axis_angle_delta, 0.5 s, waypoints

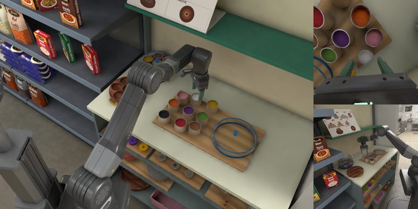R 427 604 85, 0 0 -100, -41 91 0, 70. Base. Camera 361 -458 1200, -8 65 -75, 99 12 0

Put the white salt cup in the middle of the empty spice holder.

position: -0.2 0.0 -3.7; rotation: 0.78 -0.63 0.01 0.6
base: 0.0 0.0 0.0
